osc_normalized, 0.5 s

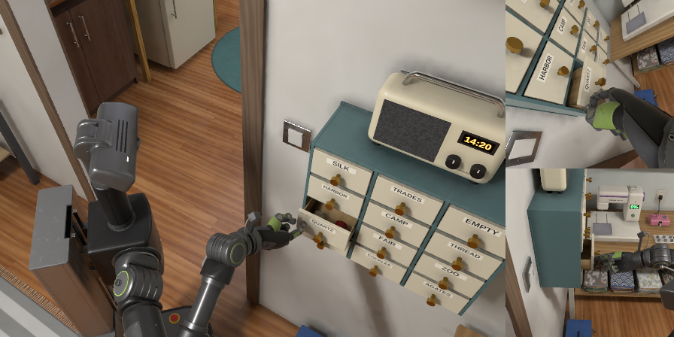R 447 -80 1215, 43 89 -14, 70 -43 -57, 0, tips 33 71 87, 30 104 107, 6 47 62, -12 43 57, -27 42 53. Camera 231 -681 2103, 15 65 -75, 98 -22 0

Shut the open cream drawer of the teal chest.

[0.138, 0.137, -0.002, 0.000, 0.000, 0.000, 1.00, 0.000, 0.000, 0.000, 0.000, 0.000, 0.000, 0.000, 0.000, 0.000, 0.000, 0.000, 0.000, 0.000, 0.000, 0.000]
